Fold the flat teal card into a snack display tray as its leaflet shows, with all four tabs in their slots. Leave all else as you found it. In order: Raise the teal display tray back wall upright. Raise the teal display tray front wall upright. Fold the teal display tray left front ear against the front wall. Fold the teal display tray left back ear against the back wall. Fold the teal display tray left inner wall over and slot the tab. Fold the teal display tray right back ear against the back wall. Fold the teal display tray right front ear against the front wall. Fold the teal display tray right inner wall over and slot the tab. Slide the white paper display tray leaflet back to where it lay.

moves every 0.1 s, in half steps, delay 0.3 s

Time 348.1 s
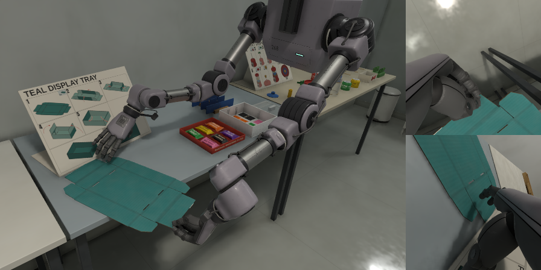C529 R428647483464592516472505404096t515462607i529632605m505633605r481633602l455625582e519597538 L491652395416527547482405524000t515455622i521444625m505446625r489447621l471448610e575584440

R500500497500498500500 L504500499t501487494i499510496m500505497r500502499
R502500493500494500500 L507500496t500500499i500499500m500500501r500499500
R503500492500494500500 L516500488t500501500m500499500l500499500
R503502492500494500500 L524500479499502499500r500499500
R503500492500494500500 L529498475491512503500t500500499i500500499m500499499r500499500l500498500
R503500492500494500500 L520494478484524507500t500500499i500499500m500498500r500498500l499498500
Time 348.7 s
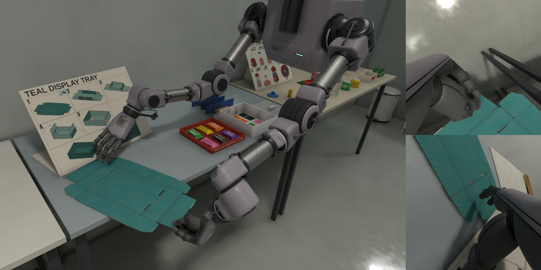C529 R428647482464592515475506403096t515462607i529632605m505633605r481633602l455625582e519597538 L492652394416527547482405524000t515458622i521443626m505445626r489445621l471448610e576585440

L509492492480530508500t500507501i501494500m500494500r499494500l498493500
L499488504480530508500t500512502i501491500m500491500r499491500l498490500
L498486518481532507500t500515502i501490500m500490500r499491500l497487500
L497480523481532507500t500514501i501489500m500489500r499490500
